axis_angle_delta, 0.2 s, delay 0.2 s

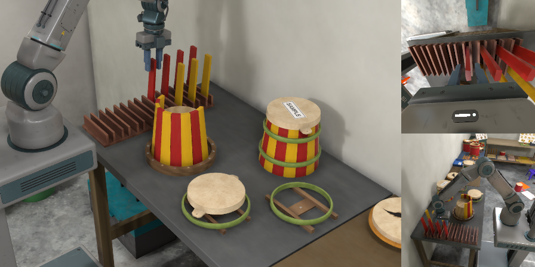R 551 139 162, -11 -5 -99, 99 -3 -11, 32. Camera -479 -1368 1071, 53 65 -54, 78 -63 1

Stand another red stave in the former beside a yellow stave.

position: -0.1 0.0 0.0; rotation: 0.34 -0.57 -0.75 0.1; gripper: 0.0
